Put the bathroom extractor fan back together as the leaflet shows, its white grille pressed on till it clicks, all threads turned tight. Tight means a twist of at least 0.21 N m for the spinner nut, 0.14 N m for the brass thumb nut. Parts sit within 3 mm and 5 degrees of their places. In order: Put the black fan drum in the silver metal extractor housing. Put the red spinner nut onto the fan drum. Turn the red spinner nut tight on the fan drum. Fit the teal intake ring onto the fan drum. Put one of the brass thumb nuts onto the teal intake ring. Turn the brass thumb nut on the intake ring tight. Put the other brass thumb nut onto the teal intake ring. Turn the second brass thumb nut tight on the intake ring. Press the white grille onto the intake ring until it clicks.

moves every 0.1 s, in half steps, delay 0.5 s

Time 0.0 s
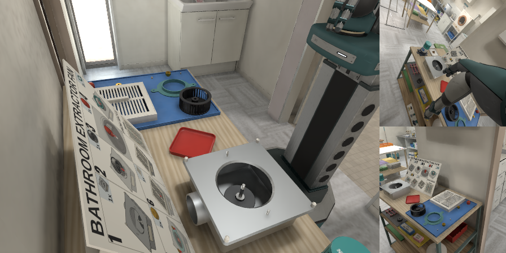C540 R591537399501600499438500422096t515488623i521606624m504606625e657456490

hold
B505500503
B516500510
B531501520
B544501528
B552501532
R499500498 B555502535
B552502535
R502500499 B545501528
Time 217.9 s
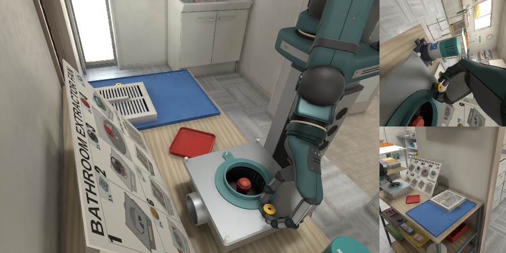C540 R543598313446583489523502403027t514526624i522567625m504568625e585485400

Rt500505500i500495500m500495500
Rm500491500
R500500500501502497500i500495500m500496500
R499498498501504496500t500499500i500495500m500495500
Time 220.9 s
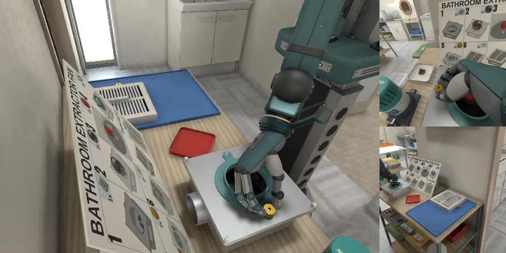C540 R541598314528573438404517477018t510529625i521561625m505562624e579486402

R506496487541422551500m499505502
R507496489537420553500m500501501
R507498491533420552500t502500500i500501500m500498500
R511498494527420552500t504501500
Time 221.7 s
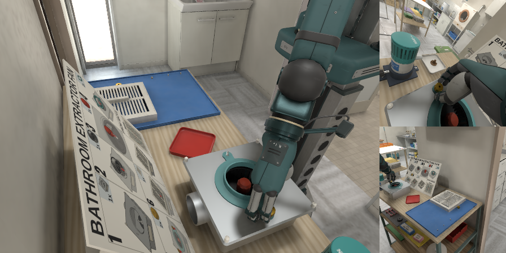C540 R541598313508599492442498419027t510525624i521566625m504569626e580487401

hold
R500500500500500500500
hold
Rt500505500i500496500m500495500
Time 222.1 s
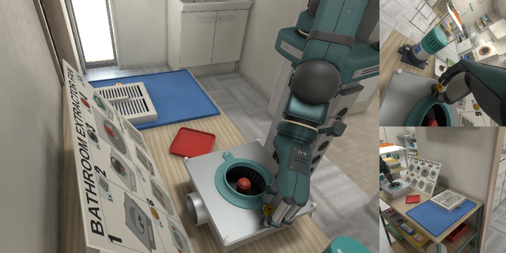C540 R542598313477597502485498401026t514526624i521567625m504567626e582487400

hold
Rt500505500i500496500m500494500
Rt500499500i500496500m500494500
Ri500496500m500494500
R500500500i500498500m500494500
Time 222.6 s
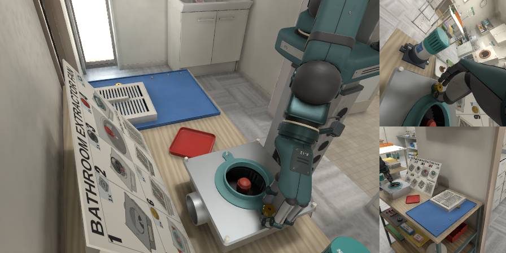C540 R542598313476597502486498401026t515526624i521567625m504567625e583487399

Ri500501500m500494500
Rt501505499i500497499m500498499
Rt501514496i499492497m501496497
Rt502517495i499489496m501495496
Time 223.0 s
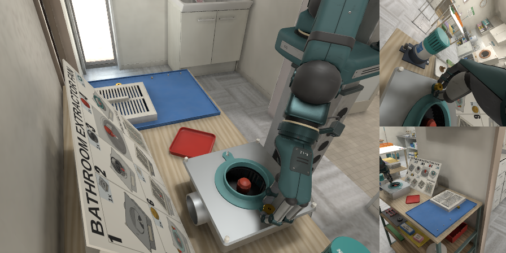C540 R542598313476597502486498401017t515528625i521562625m504559626e583487399

Rt501515496i499490497
R500498500498506494500m500494497
R498498501498514488500
R496500501497520484500
R496500501494526483500
R496500501493528481500
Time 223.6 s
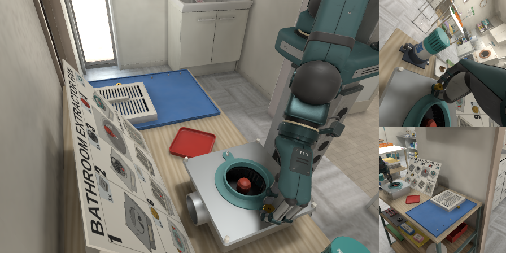C540 R542598313476597502486498401013t515530624i521561625m504556625e583487399

R495500504493528481500
R495500504492528482500
R497500503492528482500t505514496i500490497m501495498
R497500503492528482500t506516495i500488496
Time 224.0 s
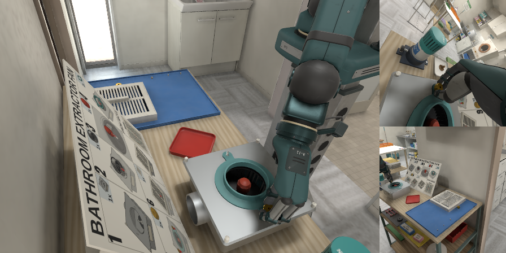C540 R542598313483599502476498403012t514530624i521560625m504556625e582487399

R497500503490528482500t507518494i499487495m500494497
R498500505490528482500t507520493i498486495m500493497
R498500505490526482500
R497500503488526483500t508519493i499486494
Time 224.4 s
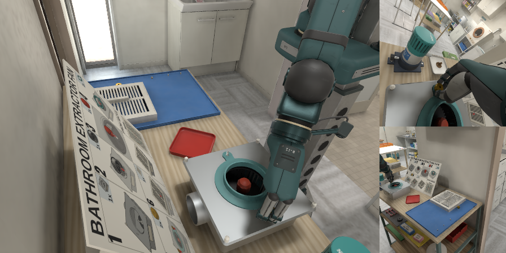C540 R542598313498600498456498410012t512531624i521560625m504556625e581487400

R499500503488526483500t509519494i499485494
R499500503489522487500
R499500503492518490500
R501500502495510493500t511519494i498485494m501495498
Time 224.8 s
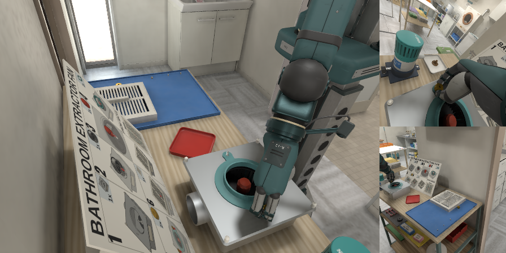C540 R541598313511599490438499422010t511532623i522560625m504555625e580487401

hold
hold
hold
Rt509515496i499488496m500496499
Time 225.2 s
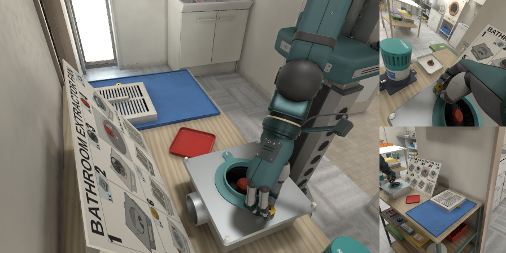C540 R541598314519596479424501435010t511532623i522560625m504555625e580486401

Rt503505499i500496499m500499500
R503500497501498502500t500499500i500501500m500501500
R503500497503494503500t500497500i500503500m500503500
R503500497507486508500t500495500i500505500m500505500
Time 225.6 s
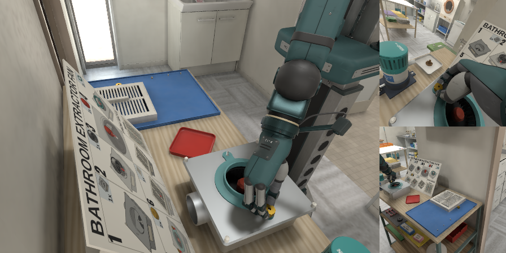C540 R541598314521595476421502438010t511532623i521560625m505555625e580486401

R504500494510476516500t503493500i500506499m500512500
R506498494518458528500t504496501i500504500m500513500
R506498494523442536500t503499501m500508500
R507498495523436541500m500501500
R508500497519438542500t501501500i500499500
R506500498513446538500
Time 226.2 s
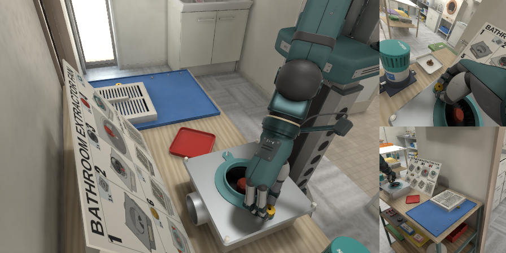C540 R541598314519596479425501434017t510529623i521564626m504558625e580486401

R508500497510460528500
R506498498505478515500
hold
hold
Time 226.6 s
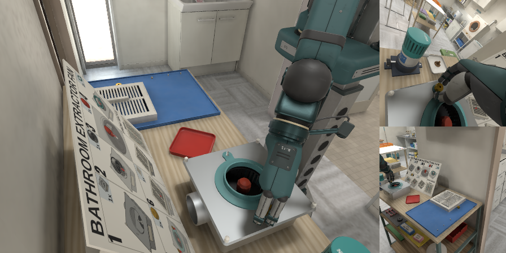C540 R542598313498600498456498410028t514525624i521568626m504569625e581487400

R500500500500500500500
hold
Rt501504500i500494500m500496500
hold
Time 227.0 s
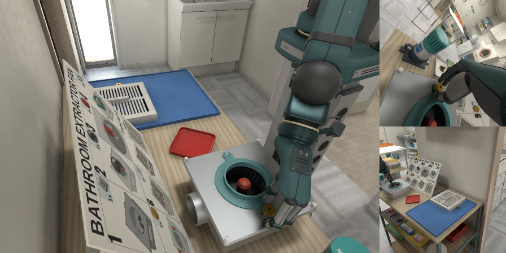C540 R542598313476597502486499401026t515526624i521567626m504568625e583487399

Rt500504500i500494500m500496500
Rt500499500i500494500m500496500
Ri500499500m500496501
Rm500496500
Rm500495500
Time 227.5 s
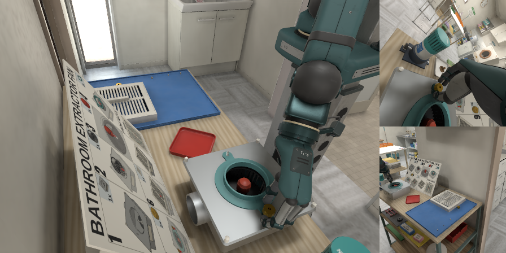C540 R542598313476597502486499401024t515527624i521566626m504567625e583487399

Rm500495500
Rm500495500
Rt500504499i500495498m500499499
R501500502t501511497i499491497m500498498
